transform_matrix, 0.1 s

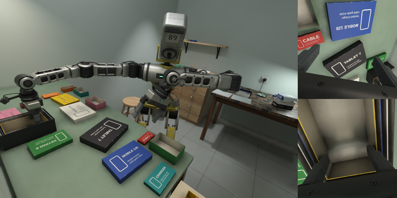R 449 -630 59, 0 0 -100, -53 -85 0, 78. L 459 -69 186, 20 -40 -89, 57 -70 44, 110. Base. Camera 1002 -29 526, -91 -6 -41, -12 99 11
right matrix: 0.851 -0.526 -0.001 0.449 -0.526 -0.851 0.003 -0.630 -0.002 -0.002 -1.000 0.059; gripper: 0.078
left matrix: 0.797 0.569 0.202 0.459 0.597 -0.695 -0.400 -0.069 -0.087 0.439 -0.894 0.186; gripper: 0.110
base: 0.000 0.000 0.000

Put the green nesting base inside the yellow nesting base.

left matrix: 0.714 0.685 0.143 0.450 0.693 -0.666 -0.275 -0.044 -0.093 0.296 -0.951 0.177
